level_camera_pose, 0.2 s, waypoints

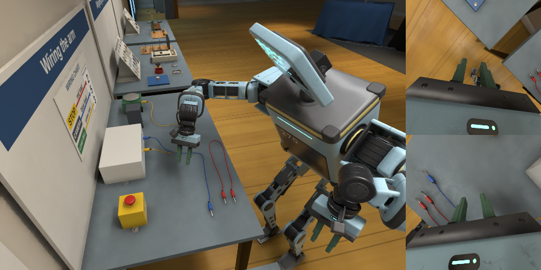R -94 696 736, -13 92 -37, -94 1 35, 31. L 312 624 334, -14 98 -15, -67 1 74, 31. Base. Camera 818, -1 61 80, 100 2 0
R476674434487592463406501535031 L578656334486598485433501574031 B500500500

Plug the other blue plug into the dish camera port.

R485675422494592461402501518031
